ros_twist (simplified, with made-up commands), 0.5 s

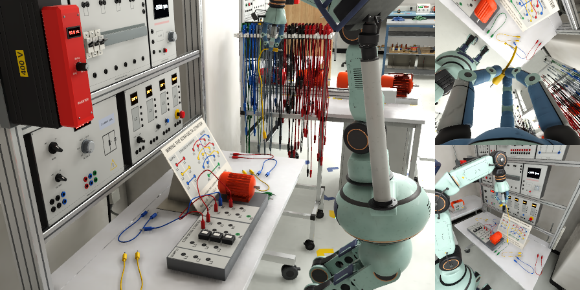R 341 -115 617, 15 -5 -99, 25 -97 9, 4, tips 0 -20 145, 5 0 146, -5 3 147. Base. Camera -65 1580 881, 33 -87 -36, -94 -34 -3

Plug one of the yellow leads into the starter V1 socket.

twist: {linear: {x: 0.079, y: 0.169, z: -0.001}, angular: {x: -0.02, y: -0.11, z: 0.16}}
gripper: {position: 0.015}
thumb: {thumb_x: 0.000, thumb_y: 0.000, thumb_z: 0.000}
index: {index_x: 0.000, index_y: 0.000, index_z: 0.000}
middle: {middle_x: 0.000, middle_y: 0.000, middle_z: 0.000}
cmd_vel: {linear: {x: 0.000, y: 0.000}, angular: {z: 0.000}}
